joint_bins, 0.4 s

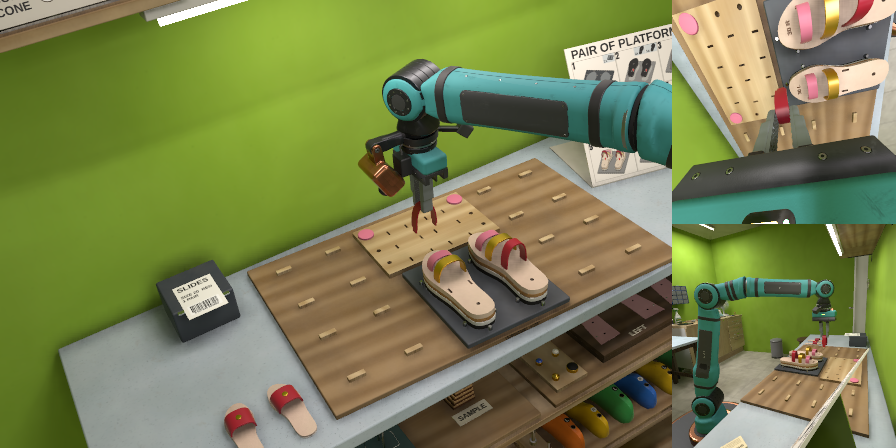R joints -4 7 88 0 84 -65, 731 50 991, 1 -1 -100, -94 35 -1, 17. Camera 15 870 1746, 62 -53 -58, -71 -69 -13

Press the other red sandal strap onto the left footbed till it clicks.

117 108 149 128 128 140 1
